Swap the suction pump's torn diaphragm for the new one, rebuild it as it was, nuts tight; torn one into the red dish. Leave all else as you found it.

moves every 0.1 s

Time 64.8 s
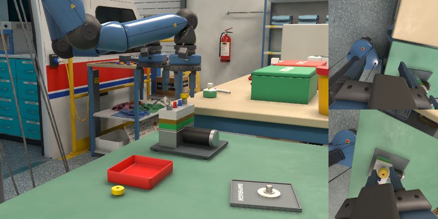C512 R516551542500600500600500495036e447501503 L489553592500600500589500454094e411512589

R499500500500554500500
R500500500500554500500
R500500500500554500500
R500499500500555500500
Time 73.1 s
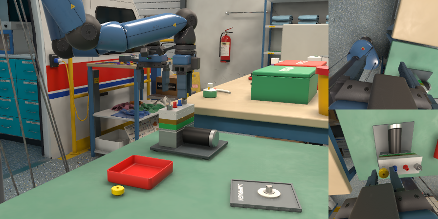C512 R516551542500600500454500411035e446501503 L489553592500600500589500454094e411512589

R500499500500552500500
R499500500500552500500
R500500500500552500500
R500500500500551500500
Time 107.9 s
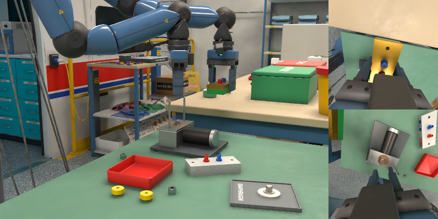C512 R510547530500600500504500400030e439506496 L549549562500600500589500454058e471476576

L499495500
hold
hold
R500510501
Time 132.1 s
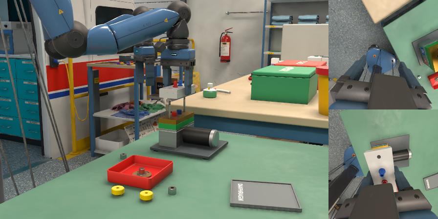C512 R510547530500600500589500454058e440506497 L483547583503600500538499407094e405513588

hold
R500499500
L500500501
hold
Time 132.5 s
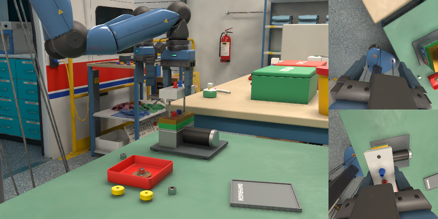C512 R510547530500600501589500454058e440506496 L483547583503600500538499408094e405513588

R499501500
R499503500
R499504500
R500504500
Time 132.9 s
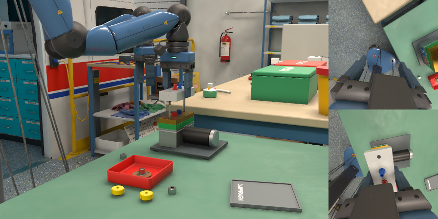C512 R510549530500600500589500454058e439506496 L483547583503600500538499408094e405513588

R500504500
R500504500
R500505500499500500500
R500504500
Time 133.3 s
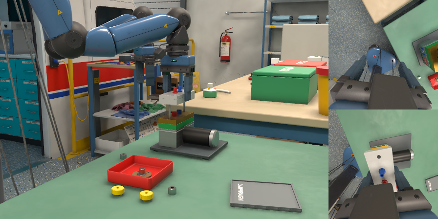C512 R510552530500600500589500454058e439506496 L483547583503600500538499408094e405513588

R500504500
R500504500
hold
hold
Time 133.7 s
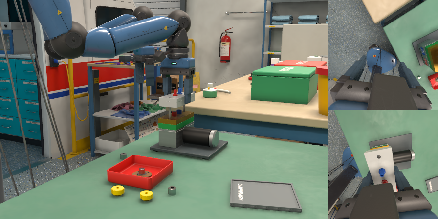C512 R510553530500600500589500454058e439506496 L483547583503600500538499408094e405513588

hold
hold
R499506500
R500514500
R500517500
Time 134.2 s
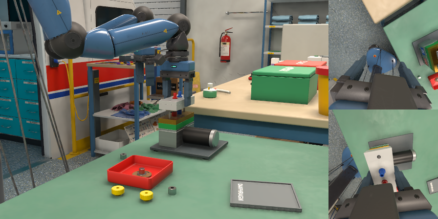C512 R510556530500600500589500454058e438506496 L483547583503600500538499408094e405513588

R500516500
R500511501
R499506501500500500522
R500502500
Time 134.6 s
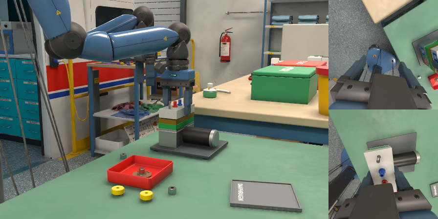C512 R510562530500600500589500454058e438506496 L483547583503600500538499408094e405513588

R500500500
hold
hold
hold
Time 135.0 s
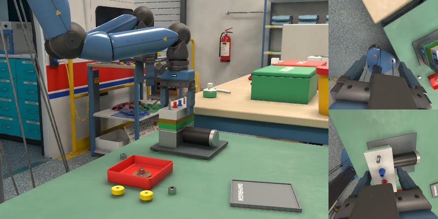C512 R510562530500600500589500454080e438506496 L483547583503600500538499408094e405513588

hold
hold
hold
R499488499
R499476496
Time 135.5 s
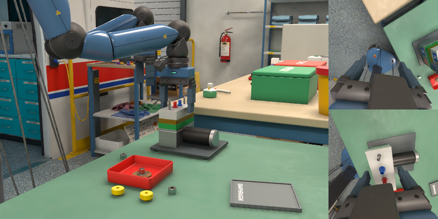C512 R510558530500600500589500454080e438506496 L483547583503600500538499408094e405513588

R499469484
R498468470500499500500
R497476458500498500500
R497488451500498500500
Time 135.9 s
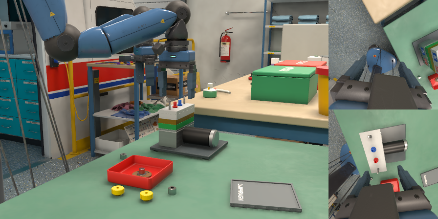C512 R509547515501600500590499456080e436508492 L483547583503600500538499408094e405513588

R497498448500498500500
R497504448500498501460
R497509448499498501460
R497512449499498500460
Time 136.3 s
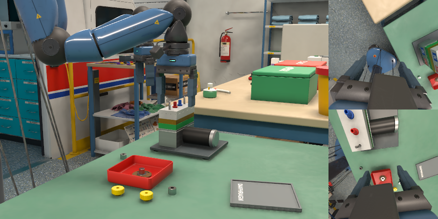C512 R508549492500600500591500459070e432510484 L483547583503600500538499408094e405513588

R497515450499498500460
R497517450500498500471
R497520451500498500500
R497522452499498499500
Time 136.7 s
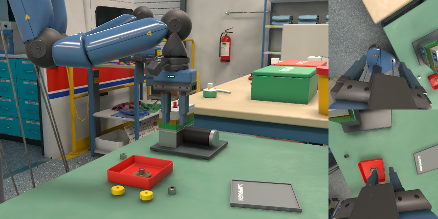C512 R507557470500600501592500462034e428511479 L483547583503600500538499408094e405513588

R498524454499498499500
R498525455499498500500
R498528456499498500500
R498531460
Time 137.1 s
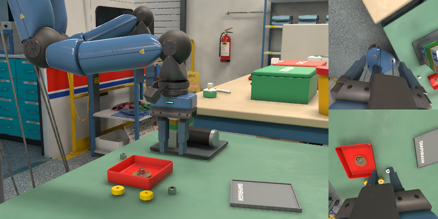C512 R506570450500600501594500465034e429510474 L483547583503600500538499408094e405513588

R498533468499499500500
R499531477
R500522488
R500511497
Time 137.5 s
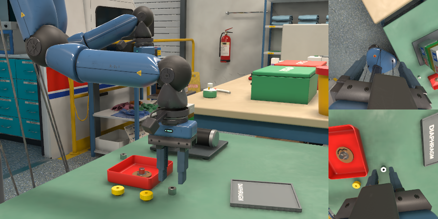C512 R505581442500600500594500465034e432509471 L483547583503600500538499408094e405513588

R500504500
hold
hold
hold
R501508500
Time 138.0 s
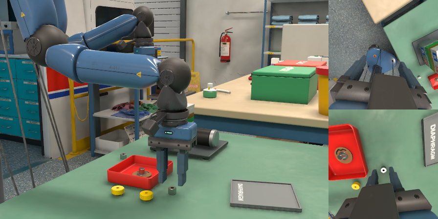C512 R505582442500600500594500465034e432509471 L483547583503600500538499408094e405513588

R501515500501499500500
R500513500
R499508499
hold
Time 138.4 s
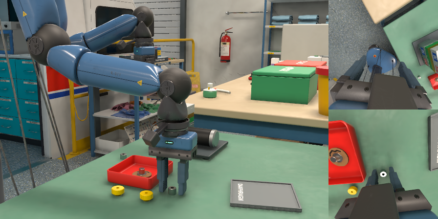C512 R505587442500600501594500466034e433509470 L483547583503600500538499408094e405513588

R500501500
R500500501500500500475
hold
hold
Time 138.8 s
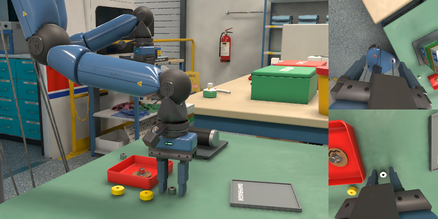C512 R505588442500600501594500466034e433508470 L483547583503600500538499408094e405513588

hold
hold
hold
hold
hold
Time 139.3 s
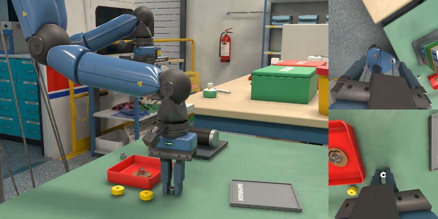C512 R505588442500600501594500466016e433508470 L483547583503600500538499408094e405513588

R500490503
R501480509
R502475522
R504472535500499500500
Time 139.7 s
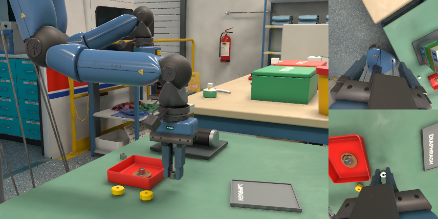C512 R506579449500600500594500466016e431509472 L483547583503600500538499408094e405513588

R504473542
R505475544500499500500
R505477544
R505478544501499500500
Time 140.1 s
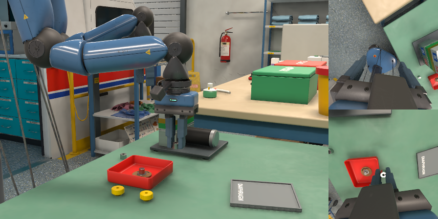C512 R508568468500600500595499468016e428510478 L483547583503600500538499408094e405513588

R505479545501499500500
R505480546501498500500
R505480546
R505481546500499500500
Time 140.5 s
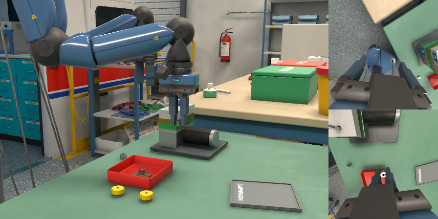C512 R510559489501600500595499470016e430510482 L483547583503600500538499408094e405513588

R505482546500499500500
R505482546
R505483546501499500500
R506483547501498500500
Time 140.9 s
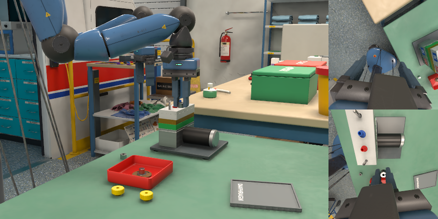C512 R512551509501600500596499471016e435508488 L483547583503600500538499408094e405513588

R505484547
R505485547500499500500
R505488548500499500500
R505490547
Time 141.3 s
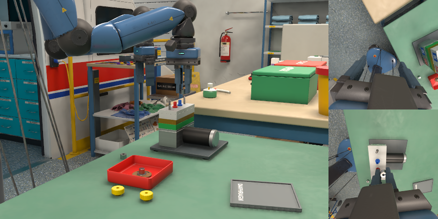C512 R515545531501600500596499473016e443504497 L483547583503600500538499408094e405513588

R505496541501499500500
R504503532
R502506517
R500505505
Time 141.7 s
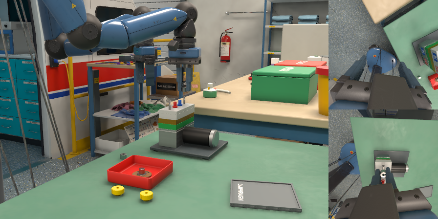C512 R516546542500600500596500473016e447501503 L483547584503600500538499408094e405513588

R500503500
hold
hold
hold
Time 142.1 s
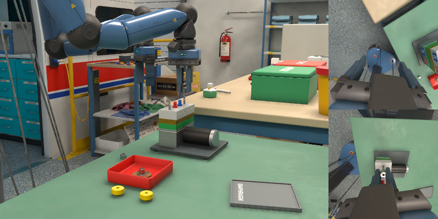C512 R516547542501600500596500473016e447501503 L483547583503600500538499408094e405513588

hold
R500502499
R500504499500499501500
R500505500
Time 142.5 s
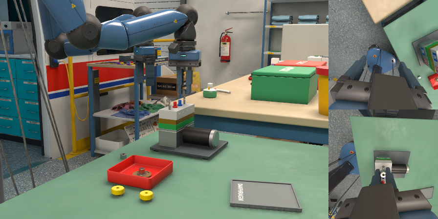C512 R516548542500600500597500474016e447501503 L483547583503600500538499408094e405513588

R500504500
R499504500
R499505500
R500505500
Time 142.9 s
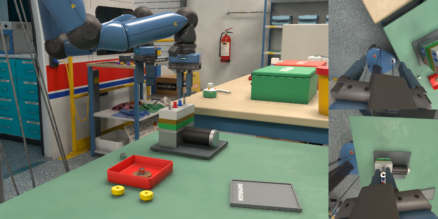C512 R516551542500600500597500474016e447501503 L483547583503600500538499408094e405513588

R500505500
R500504500
R500504500
R500505500
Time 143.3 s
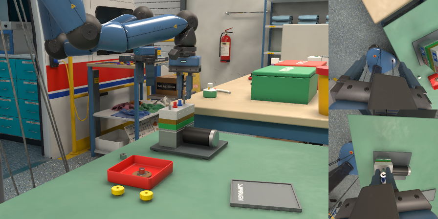C512 R516553542500600500597500474016e447501503 L483547583503600500538499408094e405513588

R500505500
R500505500
R500504500
R500504500
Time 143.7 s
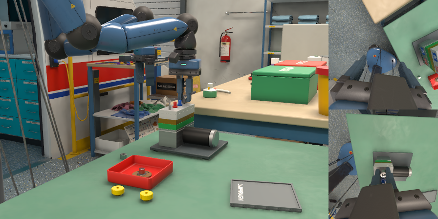C512 R516555542500600500597500474016e447501503 L483547583503600500538499408094e405513588

R499504500500500500518
R499503500
hold
hold
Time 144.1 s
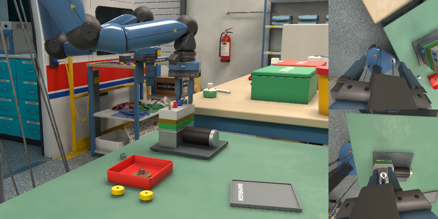C512 R516556542500600500597500474034e446501503 L483547583503600500538499408094e405513588

hold
hold
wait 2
R499489499
R497479497
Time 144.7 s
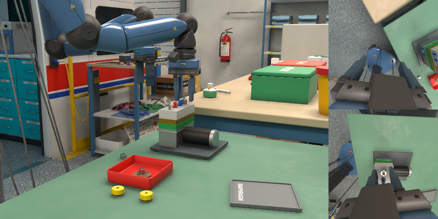C512 R516553542500600500597500474034e446501503 L483547583503600500538499408094e405513588

R489473489500499500500
R480472480500498500500
R472480473500497499500
R467491468500496499500
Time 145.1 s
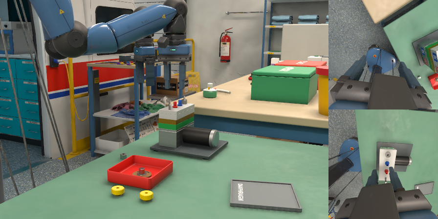C512 R506543532501600501598499478034e439505498 L483547583503600500538499408094e405513588

R465501466500496499500
R465508466500497499500
R465514468499497501500
R467518469499496503500
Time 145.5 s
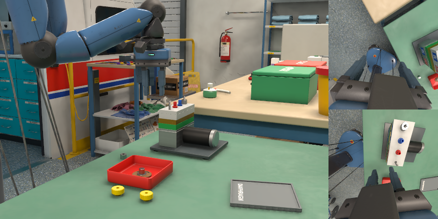C512 R491547518501600501599499483034e422512488 L483547583503600500538499408094e405513588

R469522470499496502500
R470526472499497501500
R473530474499497500500
R476534476500497500500
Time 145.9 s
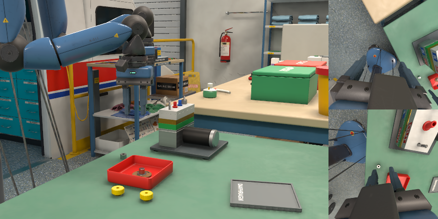C512 R479560506500600500599500488034e406513481 L483547583503600500538499408094e405513588

R479538480500498500500
R483541485
R489540490500499500500 L500500500
R495535494
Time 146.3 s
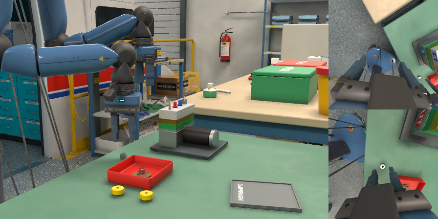C512 R472577499500600500600500490034e396512478 L483547583503600500538499408094e405513588

R498523497
R499511500
hold
hold
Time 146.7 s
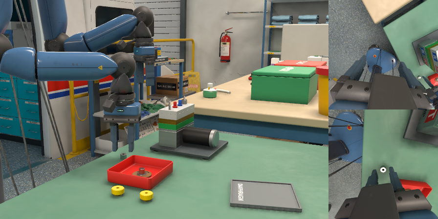C512 R472582499500600500600500490034e395512478 L483547583503600500538499408094e405513588

hold
R500500500
R500501500
R500508501
R500515501
